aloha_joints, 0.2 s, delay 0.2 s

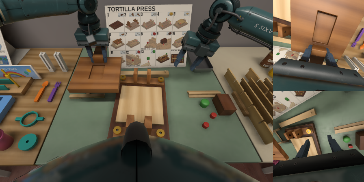R joints 83 44 -79 88 -86 84 47, 523 -191 155, 3 25 -97, -7 -97 -25, 60. L joints 102 26 -109 74 104 -80 -135, 559 155 156, 1 0 -100, 0 100 0, 42. Torso joints 381. Base. Head 0 51. Camera 106 0 504, 63 0 -78, 0 -100 0
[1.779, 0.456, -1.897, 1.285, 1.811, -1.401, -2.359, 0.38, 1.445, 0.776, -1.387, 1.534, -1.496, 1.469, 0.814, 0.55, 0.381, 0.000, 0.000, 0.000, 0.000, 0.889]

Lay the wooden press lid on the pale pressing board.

[1.823, 0.291, -1.857, 1.391, 1.848, -1.416, -2.130, 0.29, 1.445, 0.777, -1.386, 1.536, -1.496, 1.468, 0.815, 0.54, 0.381, 0.000, 0.000, 0.000, 0.000, 0.888]
